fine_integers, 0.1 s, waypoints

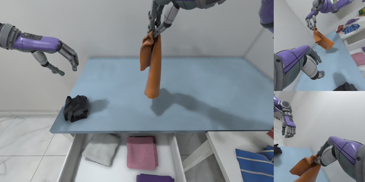R 552 -50 1156, 30 29 -91, 64 64 42, 1, tips 17 35 125, 21 52 126, 4 51 126, -13 47 121. L 511 241 1043, 9 -24 -97, -33 91 -26, 31, tips 15 -24 124, 21 -70 125, 4 -70 125, -12 -70 122. Base. Head 0 46. Camera 178 0 1279, 70 0 -72, 0 -100 0
55152,-4962,115638,11122,26902,5871,109,1670,3532,12516,2116,5196,12612,428,5086,12573,-1252,4687,12149,51106,24134,104262,-5304,30193,-3989,3066,1503,-2410,12394,2085,-6968,12514,391,-6985,12491,-1234,-7013,12188,0,0,0,-10,7998

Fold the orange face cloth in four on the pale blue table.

55118,-4916,115658,11121,26897,5874,0,1913,7158,10756,1885,2973,11606,488,4099,12016,-1250,4671,12140,51170,24155,104261,-5304,30193,-3989,3058,1499,-2417,12394,2083,-6967,12516,389,-6983,12495,-1223,-6928,12153,-18,-1,0,-10,8016
